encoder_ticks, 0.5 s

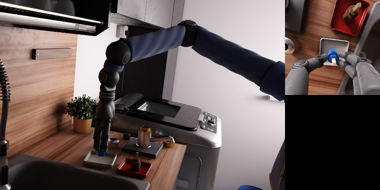R joints 112 23 -114 97 -71 20 60, 794 -51 68, -1 4 -100, -24 97 4, 25, tips 0 -24 176, 15 23 178, -15 23 178. Torso joints 637. Camera 400 975 490, 24 -95 -19, -96 -26 11
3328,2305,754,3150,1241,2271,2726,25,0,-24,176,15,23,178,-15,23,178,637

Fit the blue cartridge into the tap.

3419,2345,692,3218,1269,2321,2228,10,0,-12,172,15,13,174,-15,13,175,637
